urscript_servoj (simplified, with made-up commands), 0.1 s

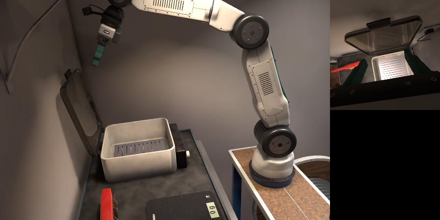R joints 8 10 65 4 75 -8, 865 -99 1390, 50 0 -86, 0 -100 0, 88. Camera 721 843 1591, -7 -91 -41, -99 12 -9
servoj([0.1339, 0.1761, 1.1431, 0.0709, 1.3011, -0.1365])
rq_move(51)

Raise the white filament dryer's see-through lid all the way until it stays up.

halt
